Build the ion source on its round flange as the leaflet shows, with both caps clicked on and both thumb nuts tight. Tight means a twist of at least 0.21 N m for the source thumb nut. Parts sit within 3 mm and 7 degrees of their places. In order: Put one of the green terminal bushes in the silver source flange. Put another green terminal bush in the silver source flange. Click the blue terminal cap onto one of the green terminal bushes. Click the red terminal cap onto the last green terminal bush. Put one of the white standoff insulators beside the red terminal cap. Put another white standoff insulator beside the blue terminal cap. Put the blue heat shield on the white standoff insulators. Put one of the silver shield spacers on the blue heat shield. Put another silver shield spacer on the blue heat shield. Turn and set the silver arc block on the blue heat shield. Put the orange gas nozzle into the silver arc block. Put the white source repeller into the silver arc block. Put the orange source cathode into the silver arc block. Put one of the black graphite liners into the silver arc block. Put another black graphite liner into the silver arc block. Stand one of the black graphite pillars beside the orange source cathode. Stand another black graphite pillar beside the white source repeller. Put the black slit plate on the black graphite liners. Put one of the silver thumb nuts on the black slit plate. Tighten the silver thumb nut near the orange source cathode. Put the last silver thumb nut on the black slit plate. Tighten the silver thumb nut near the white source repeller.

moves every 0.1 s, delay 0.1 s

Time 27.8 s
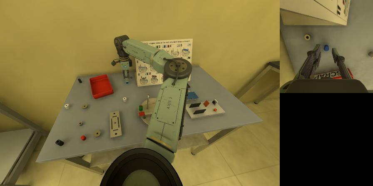C546 R472604393500600500517500401035e532549325 E502545

R500510500
R500505500
hold
hold
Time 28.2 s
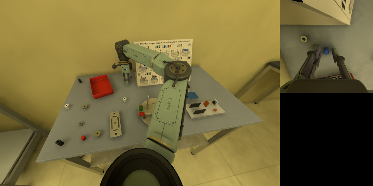C546 R472609393500600500517500401035e533551325 E502545

R500500500500500500477
hold
hold
hold
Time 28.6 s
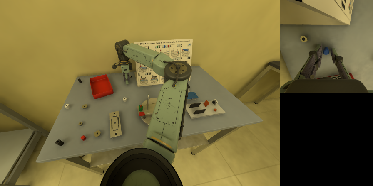C546 R473609393500600500517500401024e533551325 E502545

hold
hold
hold
hold
R500491500
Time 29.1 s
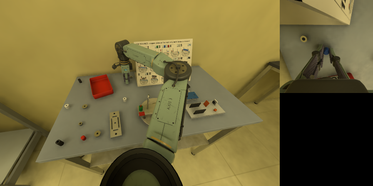C546 R472609393500600500517500401016e533551325 E502545

R501480500
R502466496
R504457491
R508454483499500500500
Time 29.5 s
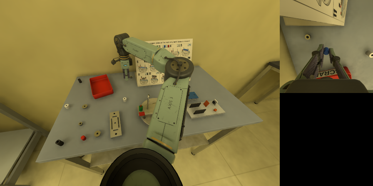C546 R473598392500600501517501401016e532547324 E502545

R513457476
R518467468
R523478461
R527484458
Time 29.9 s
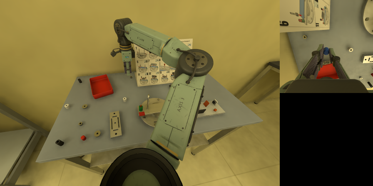C546 R479582380500600501517501401016e539538317 E502545

R530486458
R532487460
R534487461
R536487463
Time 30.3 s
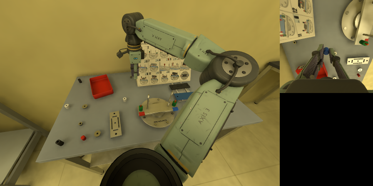C546 R492576362500600501517501401016e555534303 E502545

R537487465
R539488467
R542488469
R543487471e522503459
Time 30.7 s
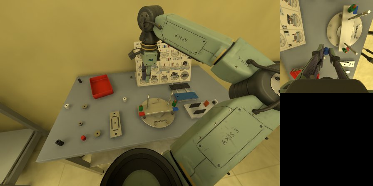C546 R509570347500600501517501401016e567533286 E502545

R544487473e519503460
R545488476
R546491478
R544500481
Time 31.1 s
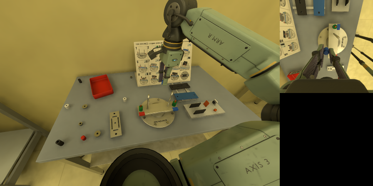C546 R528564336500600500517500401016e576535269 E502545

R541512485e511510466
R530530490e507506469
R518542495e508513478
R509543497
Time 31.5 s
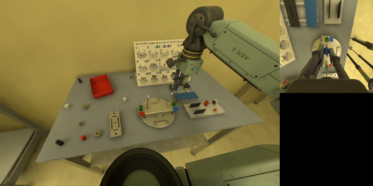C546 R543572330500600499517499401016e581539255 E502545

R504535499
R501522499
R500511500
R501504500
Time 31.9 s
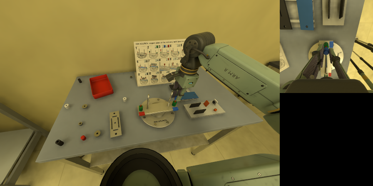C546 R545585330500600499517499401016e584546252 E502545

hold
R500500500
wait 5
R500502500
R500504500
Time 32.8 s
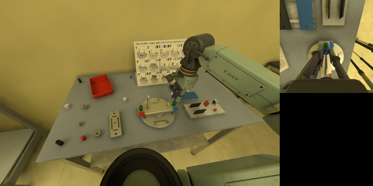C546 R545586330500600499517499401016e584547252 E502545

R500505500
R500506500
R500508500
R500507500
